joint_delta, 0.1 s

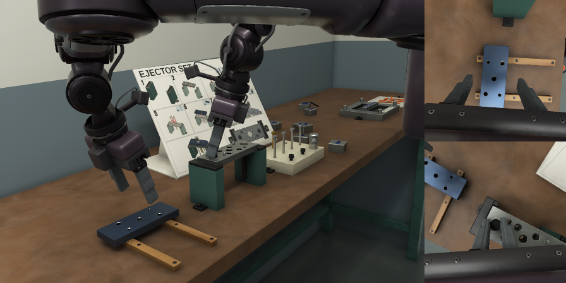R joints 108 9 -113 95 -59 0 -35, 509 51 117, 27 16 -95, 53 -85 1, 17. L joints 96 51 -106 86 -68 20 -145, 536 238 87, -1 -33 -94, -100 3 0, 75. Torso joints 749. Base. Camera -15 655 375, 63 -72 -29, -76 -65 -4

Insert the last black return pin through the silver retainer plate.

R500500501500500501500515 B500500500
